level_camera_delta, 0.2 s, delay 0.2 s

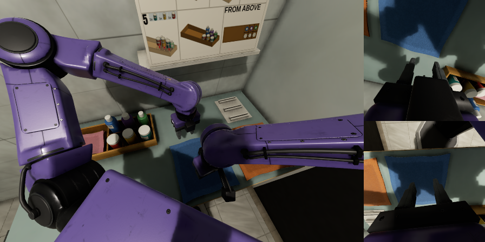R 83 458 118, 0 100 0, -91 0 -42, 44. L 13 458 272, 0 100 0, -91 0 -42, 47. Base. Head 22 54. Camera 1390, 0 81 59, 100 0 0

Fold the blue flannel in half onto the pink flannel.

R499500500 L499500500500500500500 B500500436
